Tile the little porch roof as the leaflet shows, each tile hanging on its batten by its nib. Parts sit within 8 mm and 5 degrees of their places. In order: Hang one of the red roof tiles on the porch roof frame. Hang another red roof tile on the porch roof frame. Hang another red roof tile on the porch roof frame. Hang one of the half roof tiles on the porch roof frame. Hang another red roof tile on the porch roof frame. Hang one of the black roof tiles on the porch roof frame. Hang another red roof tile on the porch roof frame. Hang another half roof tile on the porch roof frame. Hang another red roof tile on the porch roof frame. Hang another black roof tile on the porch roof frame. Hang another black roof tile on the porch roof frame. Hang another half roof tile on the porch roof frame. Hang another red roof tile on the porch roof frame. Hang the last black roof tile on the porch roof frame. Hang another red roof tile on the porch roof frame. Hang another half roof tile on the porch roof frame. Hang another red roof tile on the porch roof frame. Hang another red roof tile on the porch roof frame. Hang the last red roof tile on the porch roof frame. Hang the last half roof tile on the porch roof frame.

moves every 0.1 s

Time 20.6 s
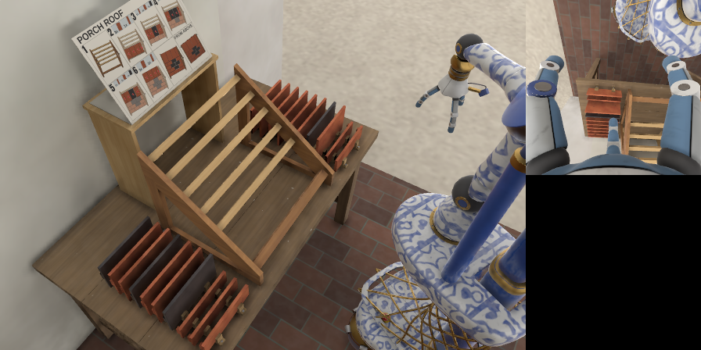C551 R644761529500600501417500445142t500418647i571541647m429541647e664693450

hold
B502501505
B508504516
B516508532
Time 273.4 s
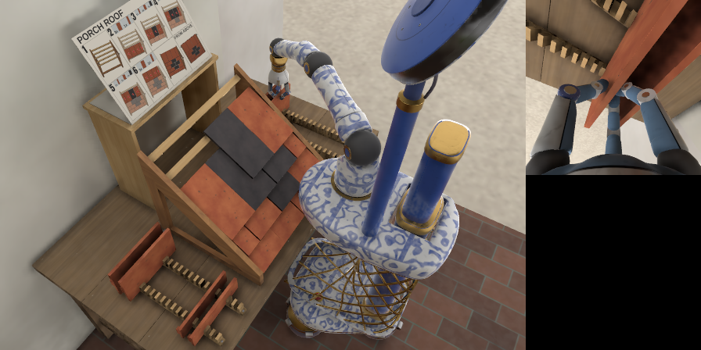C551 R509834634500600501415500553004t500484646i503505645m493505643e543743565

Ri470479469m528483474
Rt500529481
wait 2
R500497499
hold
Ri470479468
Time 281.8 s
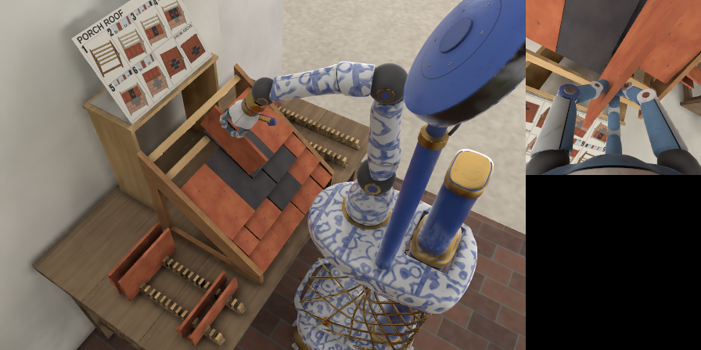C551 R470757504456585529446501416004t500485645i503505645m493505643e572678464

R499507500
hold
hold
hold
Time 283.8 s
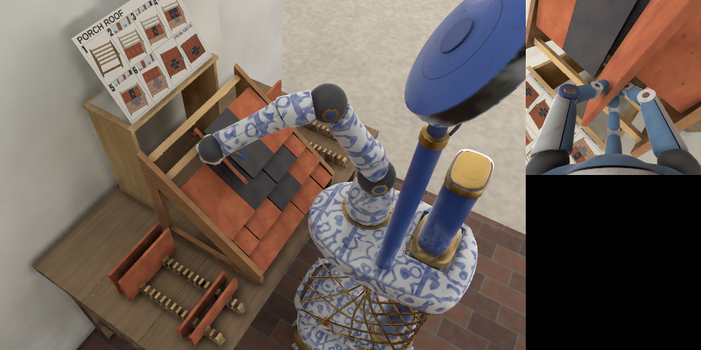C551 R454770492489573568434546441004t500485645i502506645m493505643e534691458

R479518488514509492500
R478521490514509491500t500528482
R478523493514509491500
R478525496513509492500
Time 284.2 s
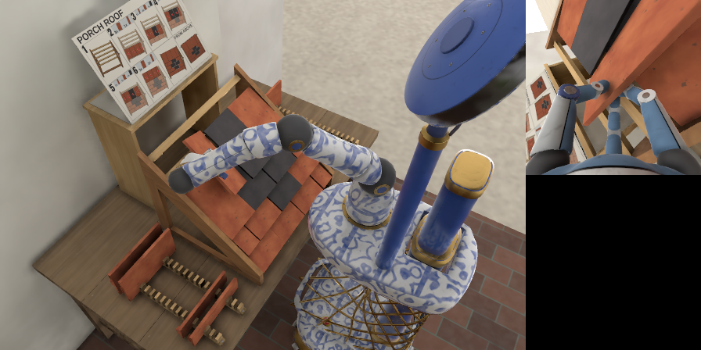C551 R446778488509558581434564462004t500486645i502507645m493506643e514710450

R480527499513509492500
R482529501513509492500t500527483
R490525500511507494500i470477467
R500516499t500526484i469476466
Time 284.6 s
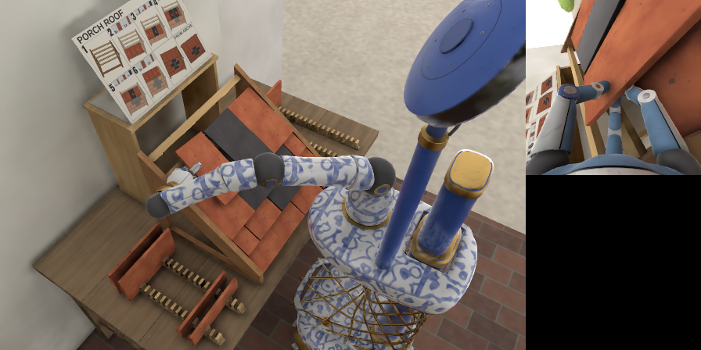C551 R439789487526540588438576484005t500487644i503508646m493508644e500740445

R506507498m528480473
R505503497t500525485i469476465
R502502498
hold
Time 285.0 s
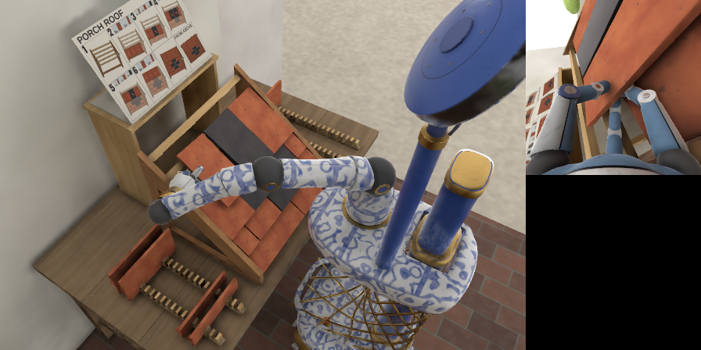C551 R441790486526538589438577485005t500487644i503508646m493508644e500740445

hold
Ri469476464
hold
R500500499499500501500t500513494i482486485m516489489
R499499500499501503500t500501500i499500500m501500500
R499498501499501504500t500499500i501500500m499500500
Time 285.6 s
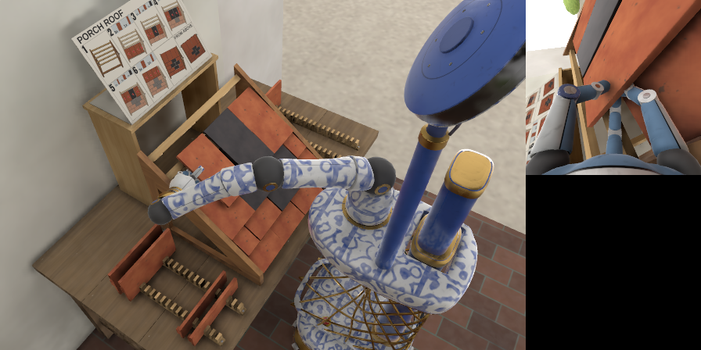C551 R441791486526539588437576486007t500486644i504508646m493509645e500740445

Rt500499499i501500499m499500499
Rt500498500i501500499m499500499
R499499500t500498500i501501499m498500499
R500499497t500489502i512505500m489503501
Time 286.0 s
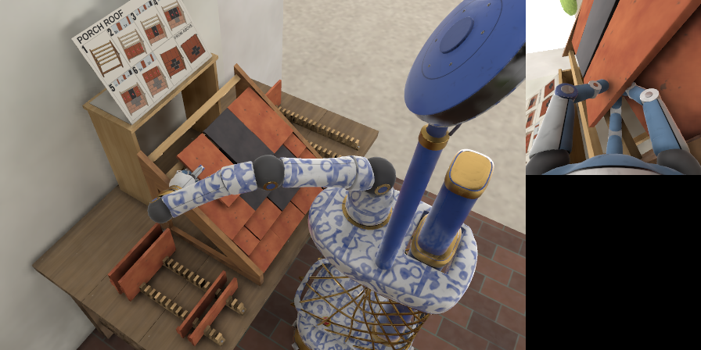C551 R441790487526540588435574485012t500483644i506509646m491511644e500739445

R501500492500499500500t500481502i523509499m481506501
R504502485499498501500t500486502i526510499m480506502
R507506480497498502500t500495501i523508499m490503501
R508507479495497503500t500501500i517506499m498500501
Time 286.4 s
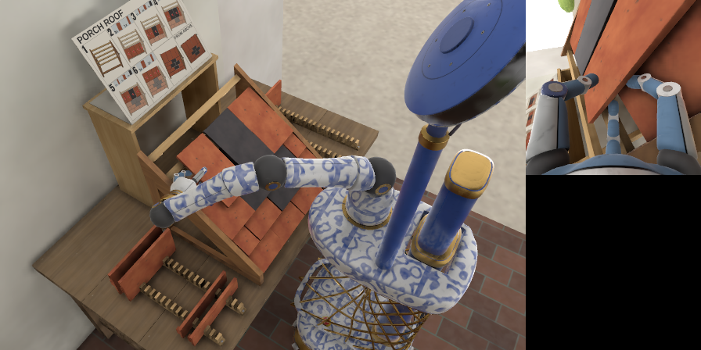C551 R442791481523542588434573482049t500467647i528516645m472516646e502736442

R509507479493495504500t500502500i511504500
R505503487493495505500i504502501m502499500
R497497499494496504500t500501500i493498502
R493494510i490496502
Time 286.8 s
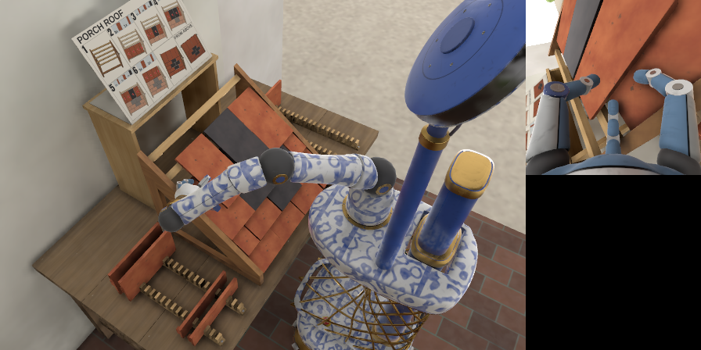C551 R443793476514551585432567472052t500469647i536519645m473515647e505727442

R497495515i491496501
R501497514499500500500
R503499509i497499500
R502499505
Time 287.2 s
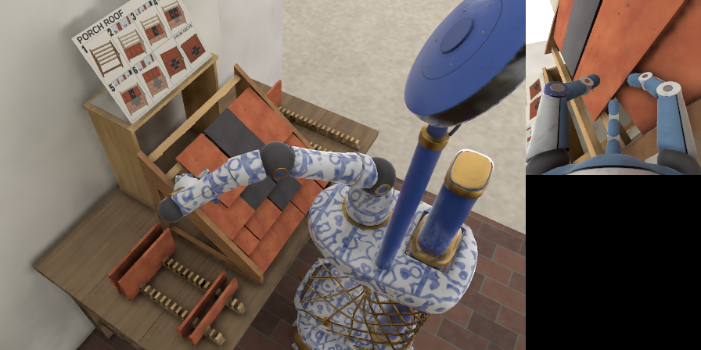C551 R443792480514552584432567470046t500469647i528516646m474516646e506724444

hold
hold
Ri498498500
R501500501
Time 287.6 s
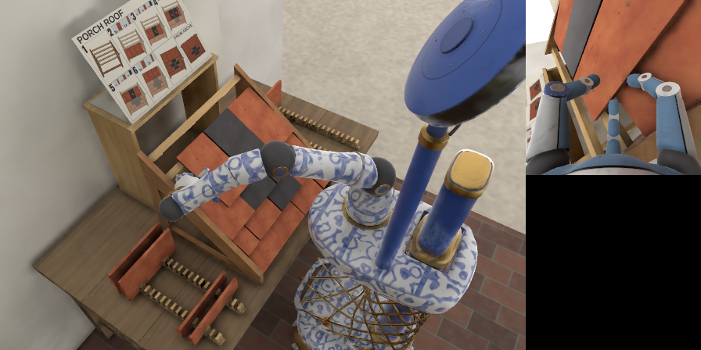C551 R443791481514552584432567470045t500469647i527516647m474516646e506724445

R501499500t500502500i498498500m501498500
R503491494t500503499i496497499m503497499
R505481486t500512496i486491494m514492494
R507473475498503502500t500519492i476486488m524486488
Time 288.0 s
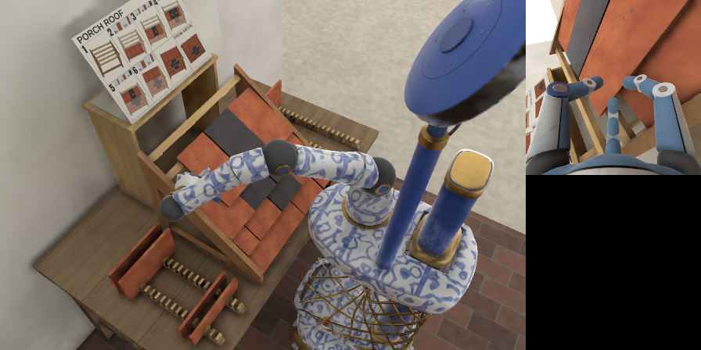C551 R445786477514553584431566470026t500478644i517510643m482510643e507722444

R508471467496507505500t500518493i479488489m521488489
R506484465494510507500t500490504i511507505m489507505
R503501465492513508500t500484507i518511509m482511509
R501513465491514509500
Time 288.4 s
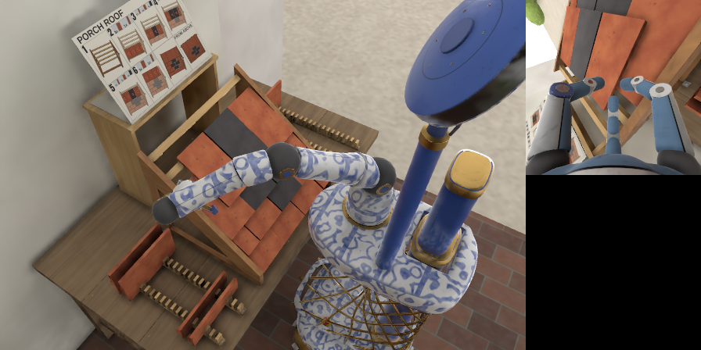C551 R447782462520562575421556475032t500475646i520512645m480512645e509721440

R501517465491514510500
R502519465491514510500t500500499
R502521466491515509500
R501523466491514509500t500499500
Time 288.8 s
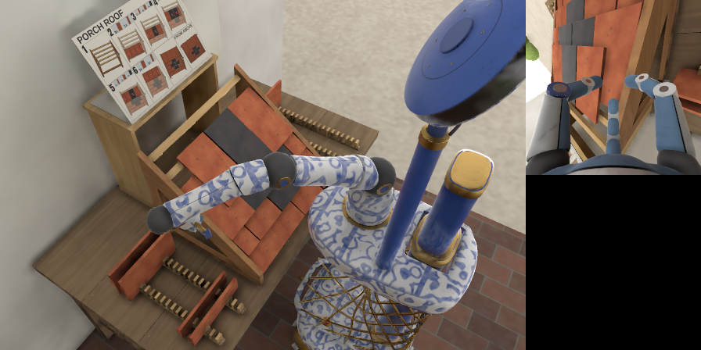C551 R448790449525573564411543485039t500473646i524514646m476514646e507727437

R501524466491514510500
R502524466490514510500
R502524467490514510500
R502525466490514510500
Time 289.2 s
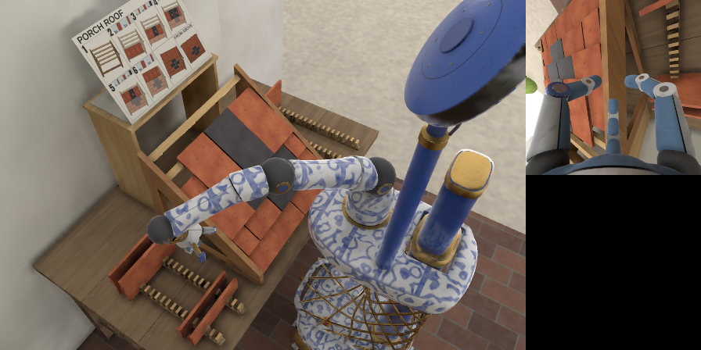C551 R449802432525585546404527502040t500472646i524514647m476514646e506730435

R502525465490514510500
R502525466491514510500
R502525467491514510500
R502525466490514510500
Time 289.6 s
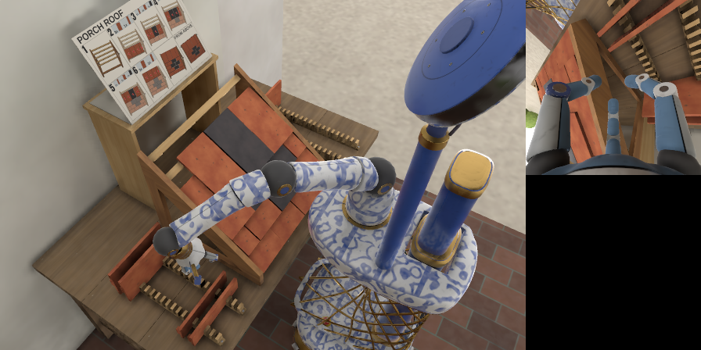C551 R449813417520594529403514520040t500472646i524514647m476514646e506731433

R502525466490514510500
R502525466490514510500
R502525466490513510500
R502526466490513511500
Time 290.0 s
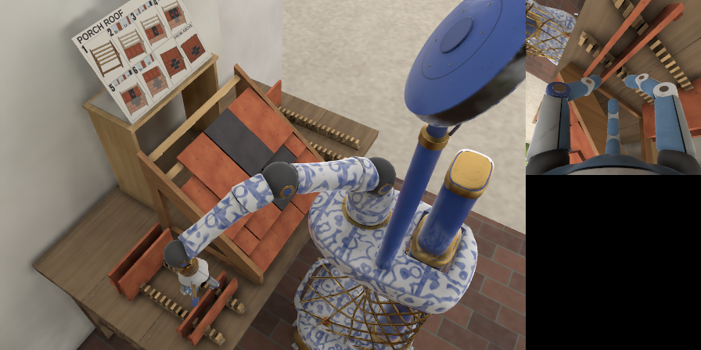C551 R450824402511599513407505538040t500472646i524514647m476514646e508730431

R502528467491514510500
R502530471492512509500
R501531478494509507500
R501526487496505505500
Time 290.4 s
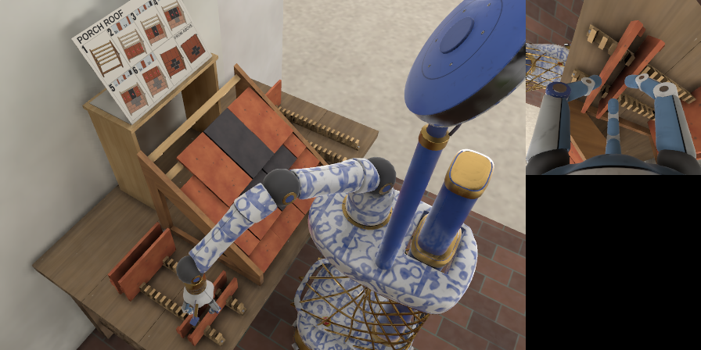C551 R451835391502600503414500551040t500472646i524514647m476514646e509732427

R500519494497502503500
R500510498
hold
R500500500500500500500
hold
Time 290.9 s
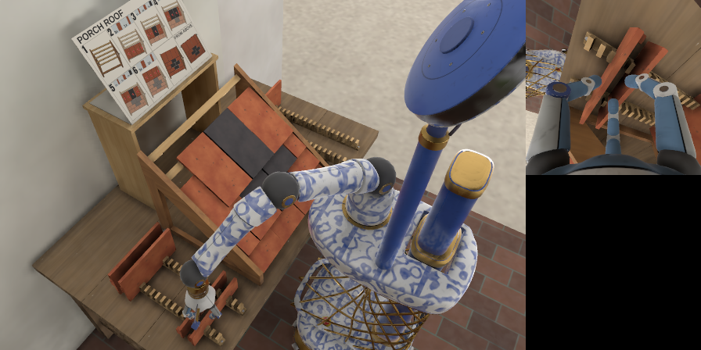C551 R451841389499600500415499553040t500472646i524514647m476514646e508734426

R501501502t500502500i498499500m501499500
R507511510t500504500i496498500m504498500
R513522519t500504500
R513524519t500504500i496497500m504498500
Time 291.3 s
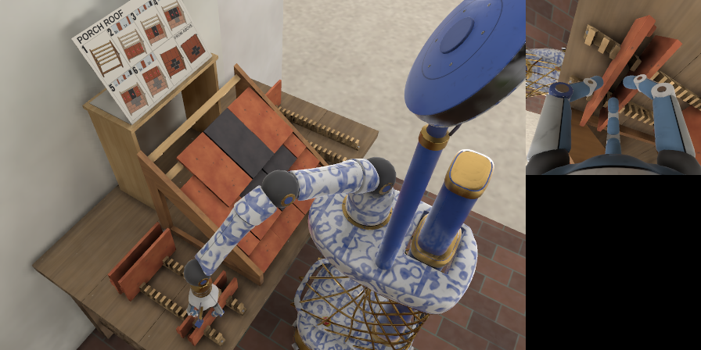C551 R453845393499600500415499553033t500475646i521512647m479512646e508733427

R509519513t500504500i496497500m504498500
R504511506t500504500i496497500m504498500
R502505502t500504500i496498500m504498500
Rt500504500i495498500m504498500
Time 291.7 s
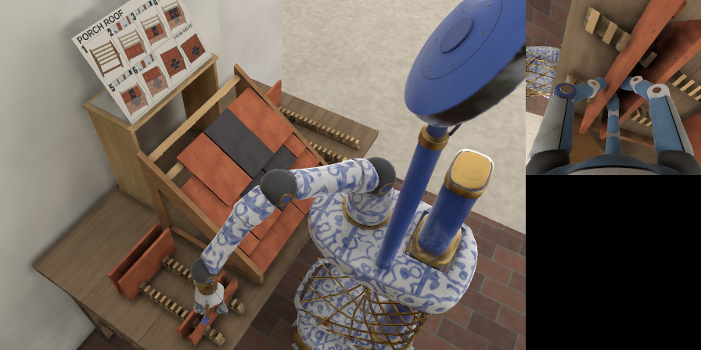C551 R456851396499600500415499553024t500480646i517510647m482510646e507734428

R500500500t500504500i495498500m504498500
Rt500504500i495497500m504498500
Rt500499500i495497500m504498500
Ri495497500m504497500
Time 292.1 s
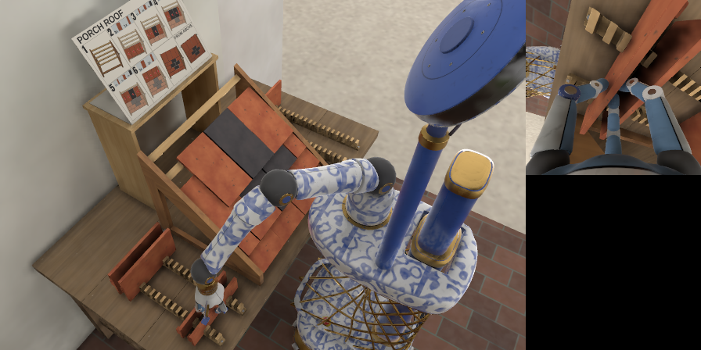C551 R456851396499600500415499553015t500483647i512508647m487508647e507734428

Ri494496499m504497500
Ri494496499m504497500
Ri494496499m505497500
Rm505497500
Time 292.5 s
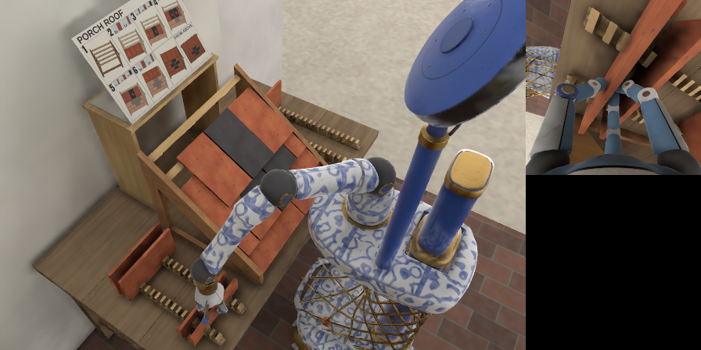C551 R456851396499600500415499553010t500480647i507505647m491506647e507734428

Rt500505498i494495496m506496497
Rt500518491i480487484m519488485
Rt500528484i469481470m530482471
Rt500531481i465480464m533481466
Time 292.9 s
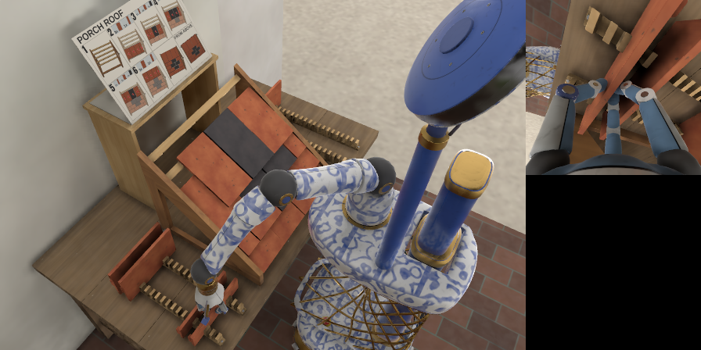C551 R456851396499600500415499553004t500482646i505503646m494503646e507734428

Ri466480465
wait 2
R500498500
R500497501
hold
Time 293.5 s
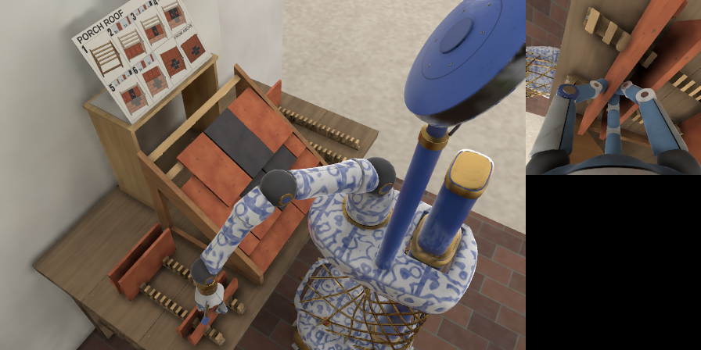C551 R456851396499600500415499553003t500483646i504504646m495504645e507734428

hold
hold
R500492500
R501483500
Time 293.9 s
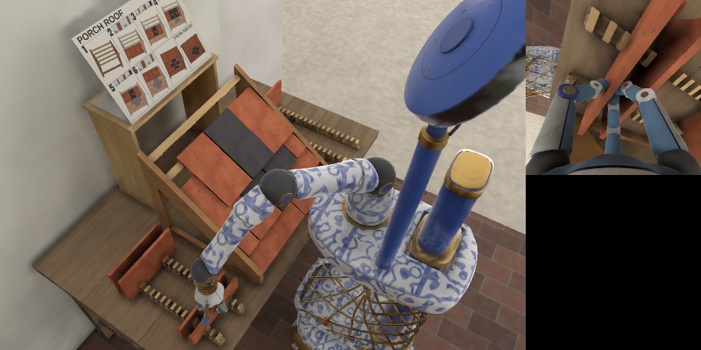C551 R456850396499600500415499553003t500483646i504504646m495504645e507733429

R502472501
R503461502e508473510
R508452505
R514448509499501500500
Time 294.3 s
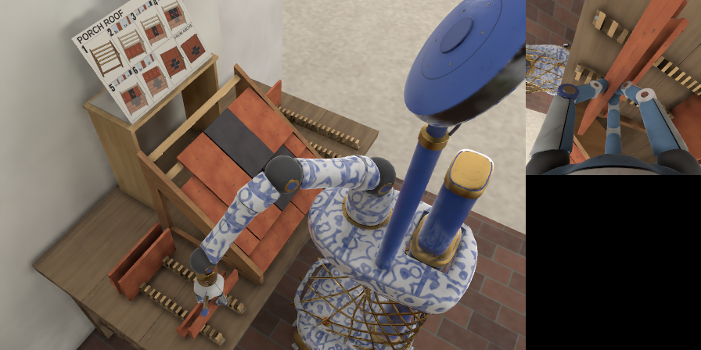C551 R457838397499600500415499553003t500483646i504504646m495504645e511722432

R522451514498502500500
R529457520498503500500
R535465527497504500500
R538471533495506501500
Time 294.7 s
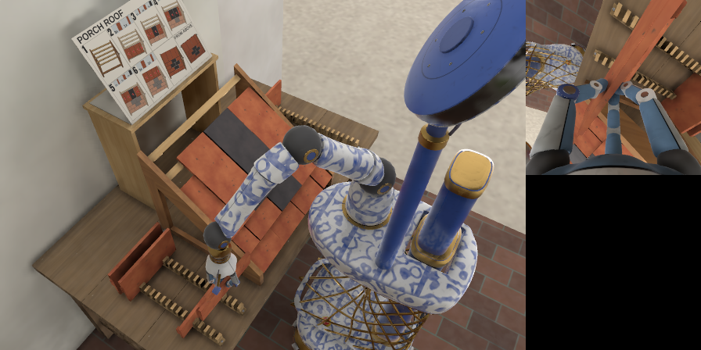C551 R468817405497600497417500556003t500483646i504504646m495504645e523703441

R537474537493508502500
R534474539492510502500
R528474541490513502500
R522474541488514503500
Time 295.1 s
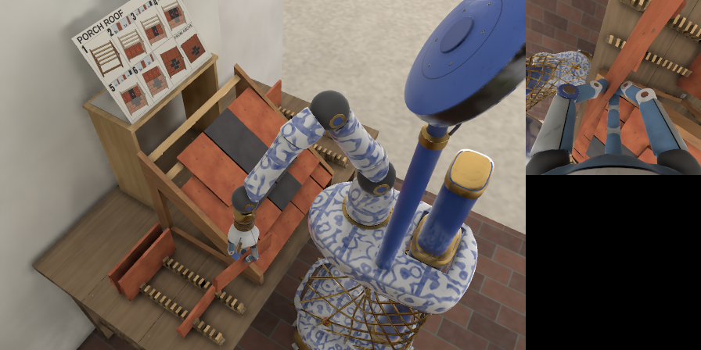C551 R482807421492599485426504567003t500483646i504504646m495504645e539688455

R514475540488515504500
R508476537488515504500
R501479533488514503500
R496480531488514503500
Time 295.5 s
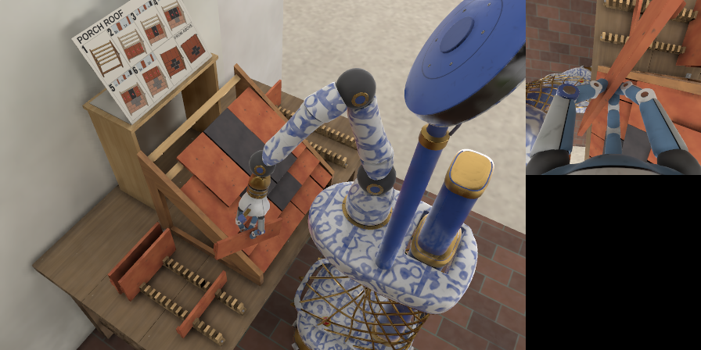C551 R485797437481594471441513580003t500483646i504504646m495504646e554681465

R492481530488515504500
R489482528488515504500
R486483527487515504500
R483484526487514505500
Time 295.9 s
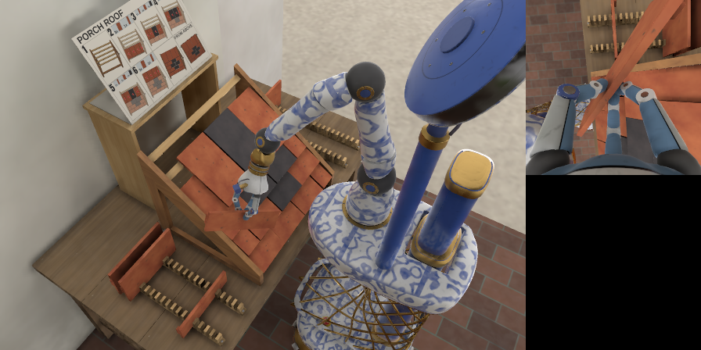C551 R481789448469586460458526587003t500483646i504504646m495504646e559680469

R481484525488514505500
R479485524488515504500
R477486523488515504500
R475486523488515505500
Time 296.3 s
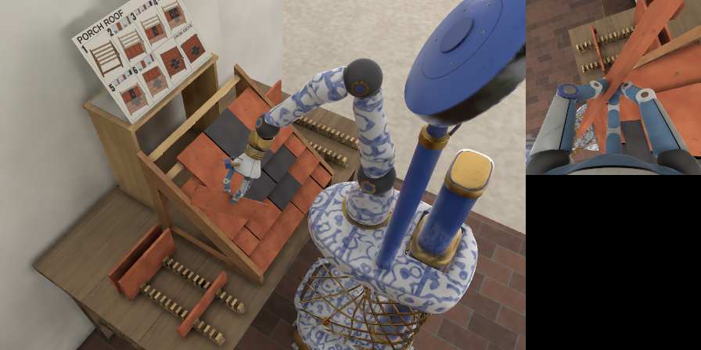C551 R471783458455576453475539589003t500483646i504504646m495504646e558681473

R474486522488515505500
R473486521488515505500
R471488520488514505500
R470491520488514505500
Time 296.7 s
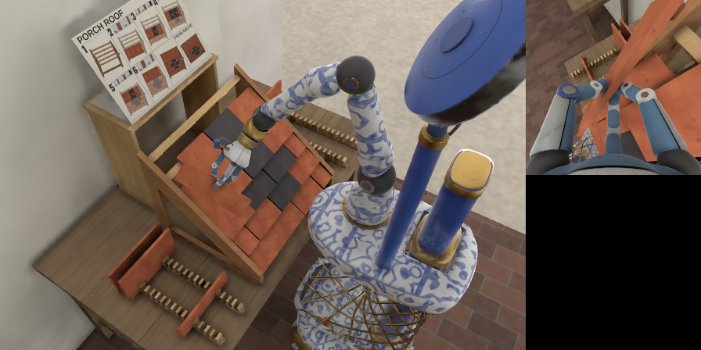C551 R459777467440564452491554584003t500483646i504504646m495504646e554683478

R472502518490512504500
R477512514492510503500
R484516509495506502500
R491515505498503501500
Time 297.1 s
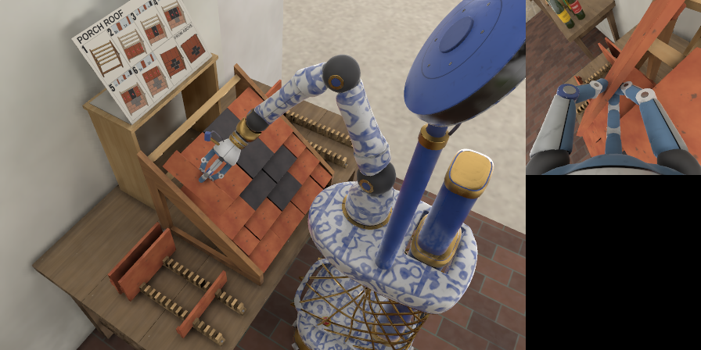C551 R449780473431556454500563578003t500483646i504504646m495504646e547688486

R497508502
hold
R501499499
hold
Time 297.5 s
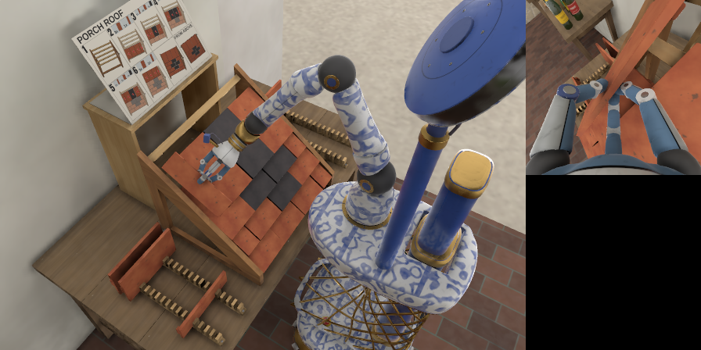C551 R447783474430556455501563577003t500483646i504504646m495504646e545689487

hold
hold
hold
R501500500
hold
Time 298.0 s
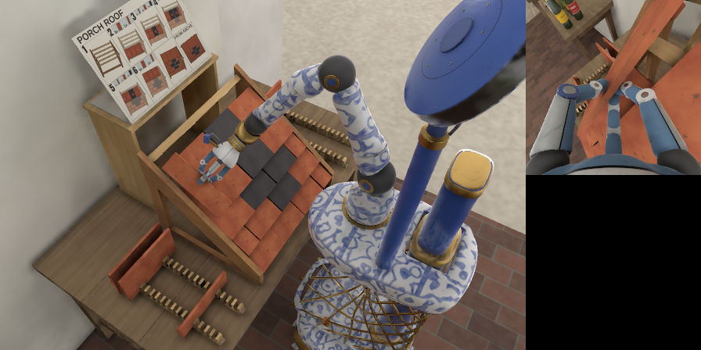C551 R447783473430556455501563577003t500483646i504504646m495504646e545689487

hold
hold
R497508504500501503500
R493516507501501505500
R492516507
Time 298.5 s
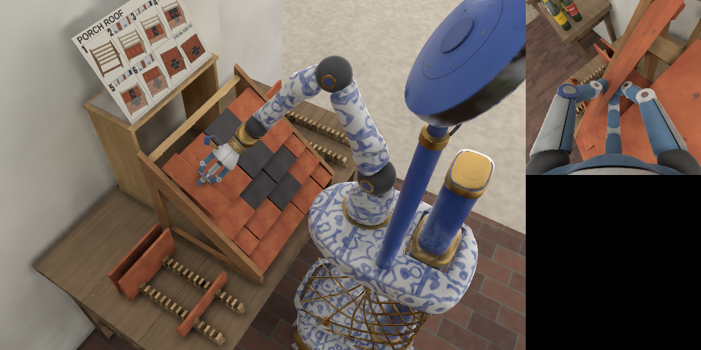C551 R446787475428554456499563578003t500483646i504504646m495504646e543692490

R494511504500500502500
R497508503499500501500
R498508505498499502500
R498508504498498502500
